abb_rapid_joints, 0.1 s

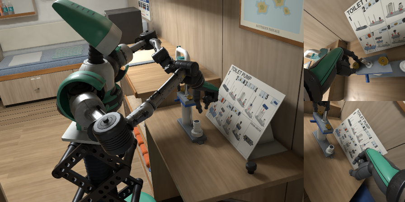R joints 95 60 -69 113 93 -70 3, 490 -142 1043, 0 -1 -100, 65 76 -1, 10, tips 15 29 124, 15 65 125, 7 43 74, -10 40 66, -22 39 59. L joints 114 56 -95 137 68 -106 116, 408 179 990, 0 -1 -100, -77 -64 0, 2, tips 1 -35 124, 29 -60 125, 7 -45 69, -10 -41 62, -21 -41 56. Torso joints 222. Base. Camera 434 -1132 1550, -13 90 -42, 99 9 -10
T_ROB_R: MoveAbsJ [95.3,60.5,-69.2,112.8,93.5,-70.5,3.1], vmax, fine, tool0;
T_ROB_R: g_MoveTo 10.2;
T_ROB_R: Set_thumb [15.0,29.0,124.3];
T_ROB_R: Set_index [15.3,65.0,125.2];
T_ROB_R: Set_middle [6.5,43.4,73.8];
T_ROB_R: Set_ring [-9.9,40.3,66.0];
T_ROB_R: Set_little [-21.7,39.0,59.4];
T_ROB_L: MoveAbsJ [113.6,55.7,-94.8,136.9,68.4,-106.3,115.8], vmax, fine, tool0;
T_ROB_L: g_MoveTo 1.9;
T_ROB_L: Set_thumb [1.0,-35.4,124.1];
T_ROB_L: Set_index [29.0,-59.5,125.3];
T_ROB_L: Set_middle [7.0,-45.1,69.0];
T_ROB_L: Set_ring [-9.7,-41.2,61.9];
T_ROB_L: Set_little [-21.0,-40.5,55.7];
Set_torso [222.3];
Set_base [0.0,0.0,0.0];

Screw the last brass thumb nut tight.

T_ROB_R: g_MoveTo 9.6;
T_ROB_R: Set_thumb [15.0,29.1,124.3];
T_ROB_R: Set_index [14.7,65.1,125.0];
T_ROB_R: Set_middle [6.5,43.5,73.9];
T_ROB_R: Set_ring [-9.9,40.4,65.5];
T_ROB_R: Set_little [-21.5,39.0,59.4];
T_ROB_L: MoveAbsJ [113.6,55.8,-94.8,137.0,68.3,-106.3,115.8], vmax, fine, tool0;
T_ROB_L: g_MoveTo 7.4;
T_ROB_L: Set_thumb [1.0,-30.4,124.1];
T_ROB_L: Set_index [28.5,-64.1,125.3];
T_ROB_L: Set_middle [6.9,-45.1,68.3];
T_ROB_L: Set_ring [-9.8,-41.2,61.5];
T_ROB_L: Set_little [-21.0,-40.6,55.3];
